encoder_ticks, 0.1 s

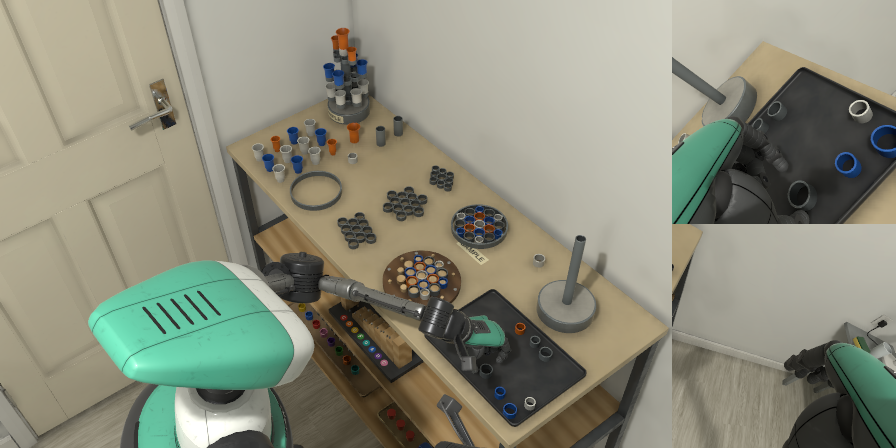R joints 77 68 -43 129 69 -95 52, 454 -229 262, 0 0 -100, 100 0 0, 96, tips 15 -12 123, 21 106 124, 4 106 125, -13 107 122, -28 104 102. L joints 50 38 -49 107 24 -82 54, 564 145 42, 4 0 -100, -99 -10 -4, 26, tips 15 -18 124, 15 -75 125, 6 -43 74, -9 -40 66, -22 -39 59. Torso joints 221. Base. Camera 154 -680 1395, 11 69 -71, 97 -23 -8
2920,2821,1564,3519,2839,970,2638,96,15,-12,123,21,106,124,4,106,125,-13,107,122,-28,104,102,2614,2479,1494,3266,2320,1118,2668,26,15,-18,124,15,-75,125,6,-43,74,-9,-40,66,-22,-39,59,221,0,0,2048

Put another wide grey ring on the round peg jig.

2920,2821,1564,3519,2838,971,2638,96,15,-12,123,21,106,124,4,106,125,-13,107,122,-28,104,102,2608,2479,1487,3259,2314,1131,2672,20,15,-23,124,15,-71,125,6,-43,74,-9,-40,66,-21,-39,59,221,0,0,2048
